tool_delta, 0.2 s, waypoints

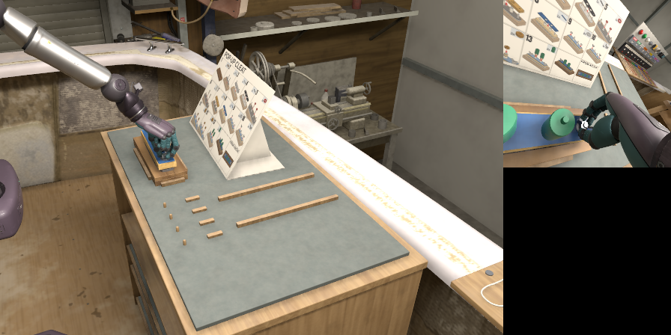R -257 699 1231, 0 100 0, 99 0 -11, 10, tips 15 34 125, 24 59 125, 6 59 125, -9 40 59, -21 40 53. Base. Camera 792, 0 52 85, 100 0 0

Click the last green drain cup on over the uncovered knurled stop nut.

R502504500500500498490t501513496i499495498m500495498r499502497l499501497 B500500500
